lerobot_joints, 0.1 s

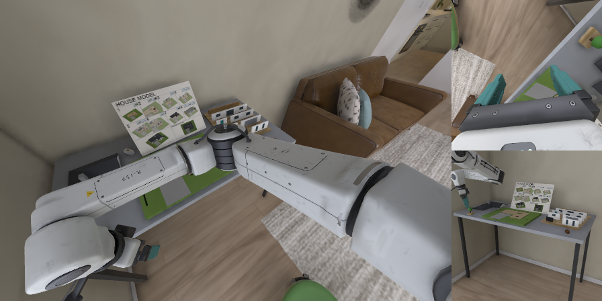R joints 15 67 -89 96 -123 99 -45, 733 249 937, 16 -13 -98, 83 56 6, 94. Torso joints 509. Base. Head -46 48. Camera 498 138 1429, 47 -48 -74, -72 -70 0
{"j1.pos": 15.0, "j2.pos": 66.8, "j3.pos": -89.0, "j4.pos": 95.8, "j5.pos": -123.3, "j6.pos": 99.0, "j7.pos": -45.1, "grip.pos": 100, "t1.pos": 508.5, "forward.pos": 0.0, "left.pos": 0.0, "turn_left.pos": 0.0, "pan.pos": -45.8, "tilt.pos": 47.5}

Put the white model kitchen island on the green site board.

{"j1.pos": 14.4, "j2.pos": 71.3, "j3.pos": -94.7, "j4.pos": 94.8, "j5.pos": -123.4, "j6.pos": 98.5, "j7.pos": -45.5, "grip.pos": 100, "t1.pos": 509.1, "forward.pos": 0.0, "left.pos": 0.0, "turn_left.pos": 0.0, "pan.pos": -45.8, "tilt.pos": 47.5}
